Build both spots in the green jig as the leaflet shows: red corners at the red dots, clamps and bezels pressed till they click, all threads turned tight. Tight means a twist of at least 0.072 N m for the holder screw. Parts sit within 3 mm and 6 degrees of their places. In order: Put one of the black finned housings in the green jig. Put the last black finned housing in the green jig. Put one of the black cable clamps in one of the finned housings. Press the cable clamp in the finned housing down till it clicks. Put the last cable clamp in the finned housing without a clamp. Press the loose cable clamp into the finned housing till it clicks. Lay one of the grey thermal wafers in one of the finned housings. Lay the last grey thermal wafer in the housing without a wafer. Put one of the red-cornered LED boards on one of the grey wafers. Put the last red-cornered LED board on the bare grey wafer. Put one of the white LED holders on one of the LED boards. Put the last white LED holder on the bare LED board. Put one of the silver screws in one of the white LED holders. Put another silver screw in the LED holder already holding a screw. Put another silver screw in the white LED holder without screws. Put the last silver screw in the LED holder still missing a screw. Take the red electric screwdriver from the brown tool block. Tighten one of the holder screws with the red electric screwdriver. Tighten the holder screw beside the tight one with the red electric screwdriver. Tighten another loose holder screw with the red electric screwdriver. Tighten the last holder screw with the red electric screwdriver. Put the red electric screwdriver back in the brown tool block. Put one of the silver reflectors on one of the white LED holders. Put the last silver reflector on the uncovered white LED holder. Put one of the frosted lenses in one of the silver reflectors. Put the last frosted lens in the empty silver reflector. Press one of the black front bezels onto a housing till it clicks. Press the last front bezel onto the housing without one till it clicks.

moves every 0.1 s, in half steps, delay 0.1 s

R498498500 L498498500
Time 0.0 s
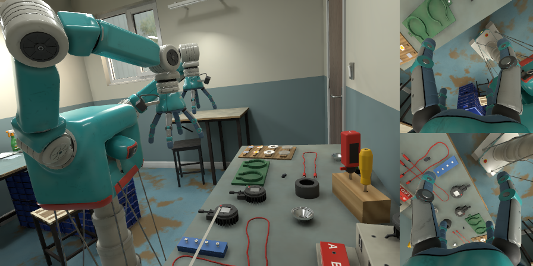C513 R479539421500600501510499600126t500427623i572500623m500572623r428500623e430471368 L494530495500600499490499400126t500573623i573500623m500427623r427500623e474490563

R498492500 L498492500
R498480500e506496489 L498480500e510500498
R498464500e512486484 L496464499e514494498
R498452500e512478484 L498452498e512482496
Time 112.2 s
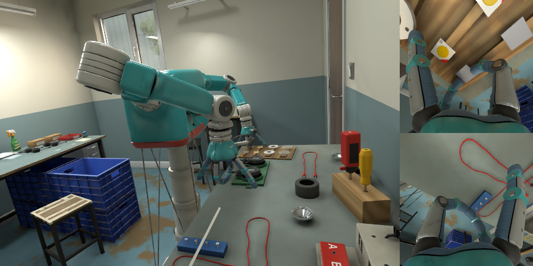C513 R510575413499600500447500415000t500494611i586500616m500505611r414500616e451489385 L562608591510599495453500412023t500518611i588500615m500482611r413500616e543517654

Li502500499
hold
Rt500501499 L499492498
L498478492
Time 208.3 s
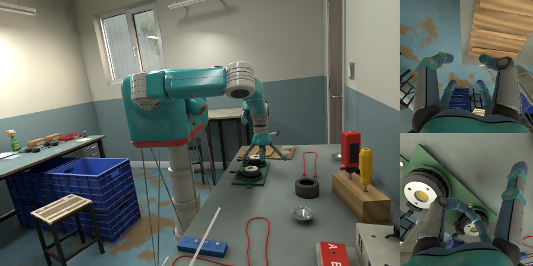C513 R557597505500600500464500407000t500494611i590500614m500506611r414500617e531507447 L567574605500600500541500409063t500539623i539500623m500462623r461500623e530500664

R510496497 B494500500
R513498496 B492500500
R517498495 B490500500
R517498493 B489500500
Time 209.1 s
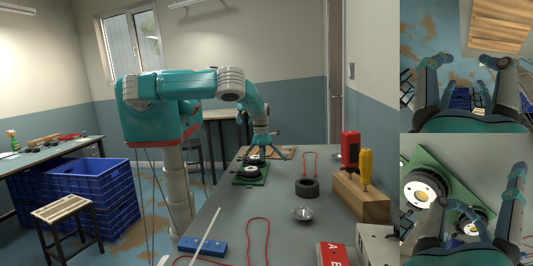C513 R557597505500600500464500407000t500494611i590500614m500506611r414500617e522509451 L559574607500600500541500409063t500539623i539500623m500462623r461500623e522500666

R529496491 B484500500
R527498492 B484500500
R529498491 B484500500
R531498491 B484500500
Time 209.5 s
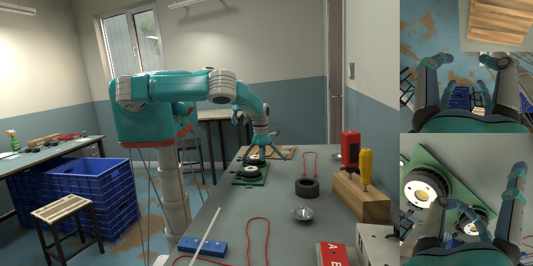C513 R557597505500600500464500407000t500494611i590500614m500506611r414500617e517510453 L553574609500600500541500409063t500539623i539500623m500462623r461500623e517500668

R531496491 B484500500
R529496491 B483500500
R529498491 B484500500
R527498492 B484500500
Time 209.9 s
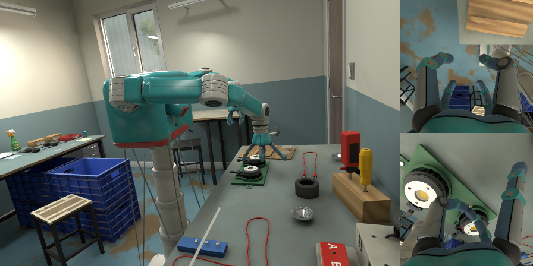C513 R557597505500600500464500407000t500494611i590500614m500506611r414500617e511513458 L546574611500600500541500409063t500539623i539500623m500462623r461500623e510500670

R529498491 B485500500
R525496493 B486500500
R525496493 B487500500
R521498494 B487500500
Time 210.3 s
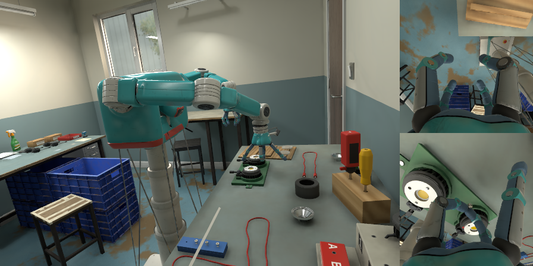C513 R558597505500600500464500407000t500494611i590500614m500506611r414500617e503516464 L539574613500600500541500409063t500539623i539500623m500462623r461500623e502500672

R519498494 B489500500
R515496495 B490500500
R515498495 B491500500
R511498495 B493500500
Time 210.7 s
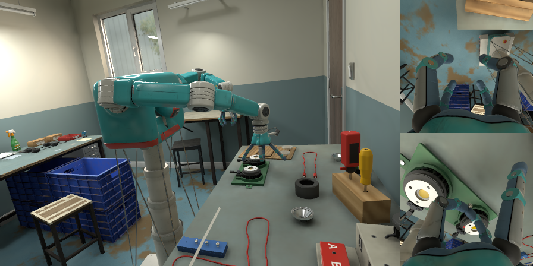C513 R557597505500600500464500407000t500494611i590500614m500506611r414500617e499518469 L535574614500600500541500409063t500539623i539500623m500462623r461500623e498500673

R508498498 B495500500
R508498498 B497500500
B498500500
hold
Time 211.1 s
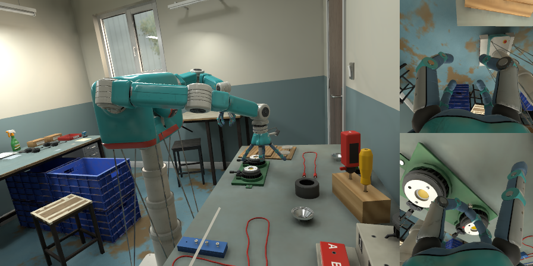C513 R557597505501600500464500407000t500494611i590500614m500506611r414500617e497519471 L534574615500600500541500409063t500539623i539500623m500462623r461500623e497500674

hold
hold
hold
R496482501
R494466502
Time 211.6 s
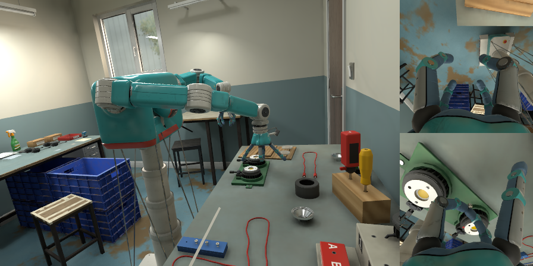C513 R557597505501600500464500407000t500494611i590500614m500506611r414500617e497518471 L533574615500600500541500409063t500539623i539500623m500462623r461500623e496500674

R496458501
R494462500500502500500
R490464495500508500500
R481466487502516499500
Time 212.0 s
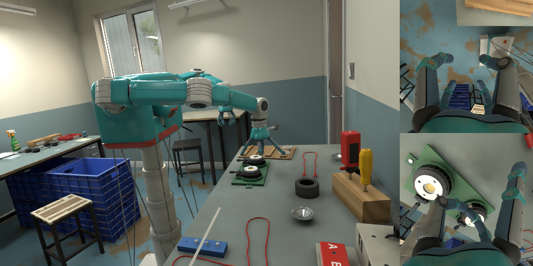C513 R556590505501600500463500407000t500494611i590500614m500506611r414500617e498513468 L533574615500600500541500409063t500539623i539500623m500462623r461500623e496500674

R467470472503534497500
R452478458503552495500
R441486449505564494500
R438492446505570496500
